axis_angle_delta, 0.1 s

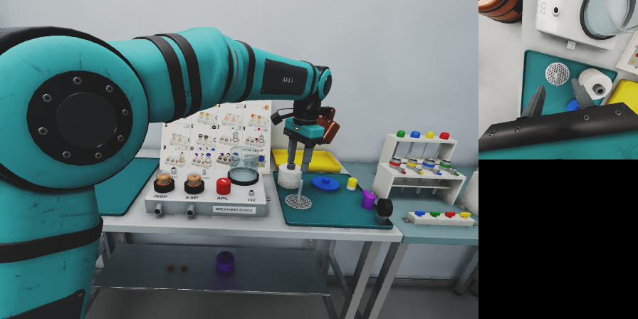R 480 -607 142, 0 1 -100, 99 16 0, 51. Camera -76 -241 436, 86 -29 -41, -30 -95 4

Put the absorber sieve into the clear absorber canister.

position: -0.4 -2.0 -2.9; rotation: -0.04 0.00 1.00 11.0
